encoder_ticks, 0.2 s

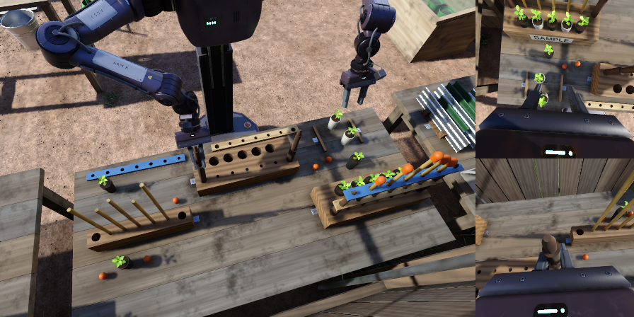R joints 96 54 -121 123 -39 -50 -39, 514 -182 970, 71 0 -70, 0 -100 0, 18. L joints 123 94 -124 119 -72 -11 -67, 427 411 1011, 34 0 -94, 0 -100 0, 52. Torso joints 790. Base. Camera 943 -172 1780, -46 13 -88, 26 97 1
3137,2666,677,3451,1604,1474,1605,18,3450,3122,639,3402,1224,1926,1289,52,790,0,0,2048

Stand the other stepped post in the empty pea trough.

3127,2661,665,3438,1624,1483,1592,0,3451,3119,640,3400,1223,1929,1291,52,789,0,0,2048
